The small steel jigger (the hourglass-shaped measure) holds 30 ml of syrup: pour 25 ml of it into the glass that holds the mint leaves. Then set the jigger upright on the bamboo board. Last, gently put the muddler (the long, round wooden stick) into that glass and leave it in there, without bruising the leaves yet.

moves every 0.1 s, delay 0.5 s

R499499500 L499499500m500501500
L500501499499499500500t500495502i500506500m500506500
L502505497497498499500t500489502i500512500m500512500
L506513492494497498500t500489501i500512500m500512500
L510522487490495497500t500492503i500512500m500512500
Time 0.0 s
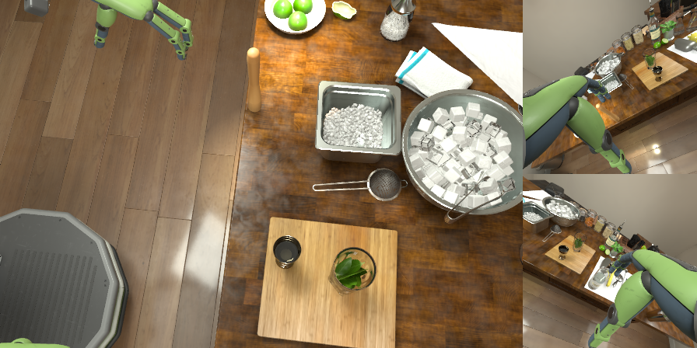C569 R438673252500600500600500490118t515472641i523610644m506610644e323620220 L448679375500600500400500510118t515527641i523390644m506390644e329621398

L515531482485492496500t500496502i500505500m500505500
L520539478482490494500t500493499i500505500m500505500
L522544475479489493500t500494502m500501500
L523546473479488493500t500484504i499510500m500505500
L523547473478488493500t500499498i500501500m500501500
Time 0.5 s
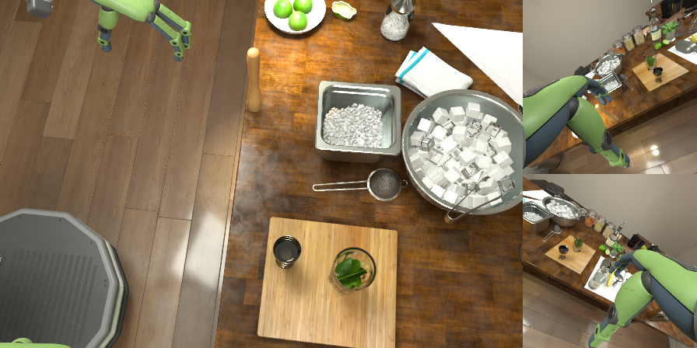C569 R438673252500600500600500490118t515472641i523610644m506610644e323620220 L449681374501600497400501508101t515517643i523401644m506401644e330621398

L523548473478487493500t500495501i500505500m500504500
L523549473478487493500t500505496i501496500m500499500
L523549472478488493500t500503497
L523549472478488493500i500496500
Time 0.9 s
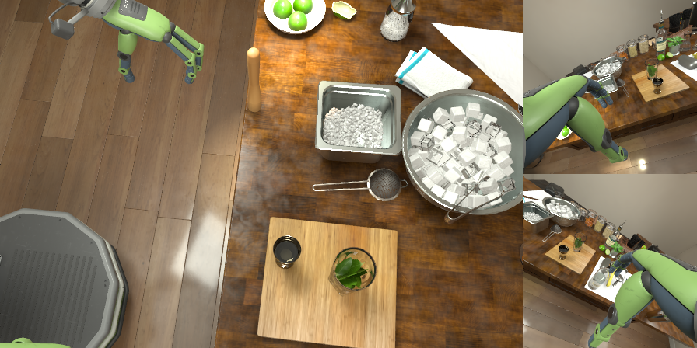C569 R439673252500600500600500490118t515472641i523610644m506610644e323620220 L456692367507598481400507498087t515510645i523408644m506408644e334622398

L523549472478488493500
L523549473477488493500
L523549472477488493500
L524549471477487493500
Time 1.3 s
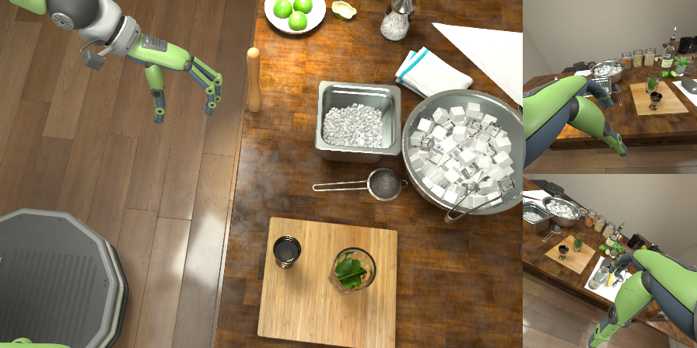C569 R439673252500600500600500490118t515472641i523610644m506610644e323620220 L465708356519588458403512481081t515508646i523412644m506410644e346624397

L525547468478487493500e561540496
L526546467478487493500e562545494
L527544465478488493500
L527542464478488493500
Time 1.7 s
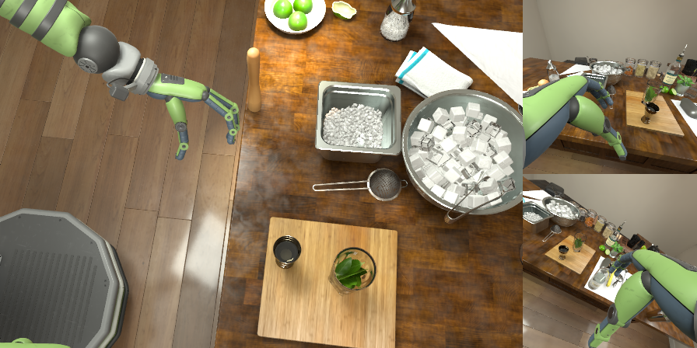C569 R439673252500600500600500490118t515472641i523610644m506610644e323620220 L473721347530576443406513467085t515509643i523409644m506409644e357629396

L528540462478488493500
L528536461481489494500
L528533462486492496500
L524525467491495497500
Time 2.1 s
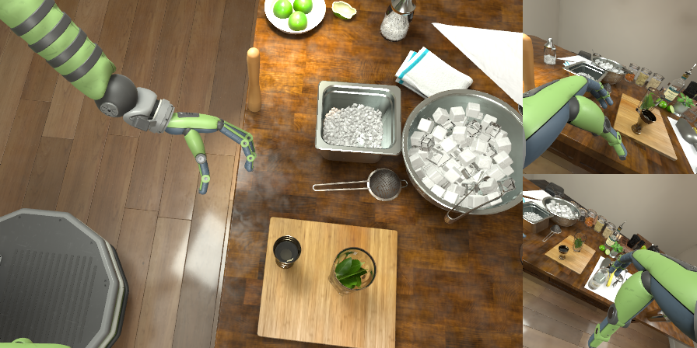C569 R439673252500600500600500490118t515472641i523610644m506610644e323620220 L482736337543558431412509453085t515509643i523409644m506409644e376640395

L519517475
L512510483
hold
hold
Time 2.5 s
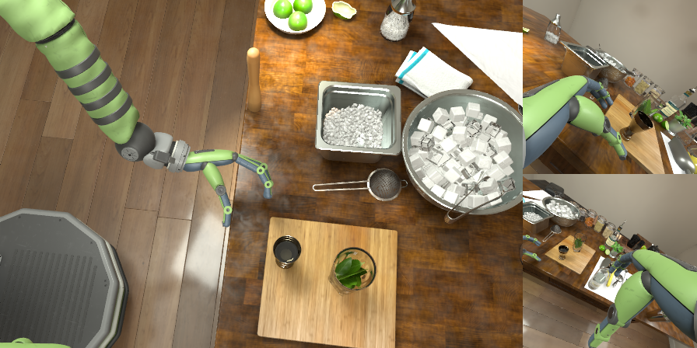C569 R439673252500600500600500490118t515472641i523610644m506610644e322620220 L492747325556538426420503440085t515509643i523409644m506409644e394657391

hold
hold
hold
hold
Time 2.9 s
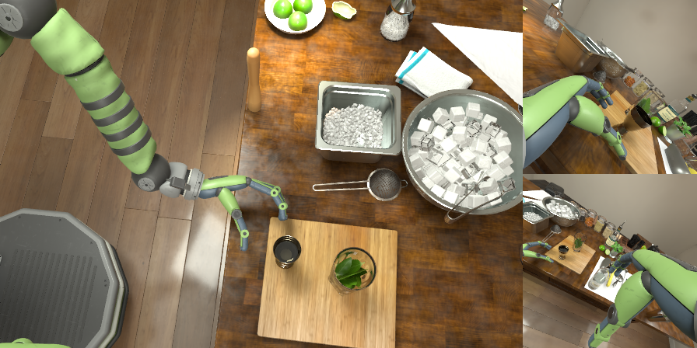C569 R439673252500600500600500490118t515472641i523610644m506610644e322620220 L499754317560531426422500437085t515509643i523409644m506409644e403668385

L498498501
hold
hold
L499498500
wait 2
L502500496t500498500i500503500m500503500
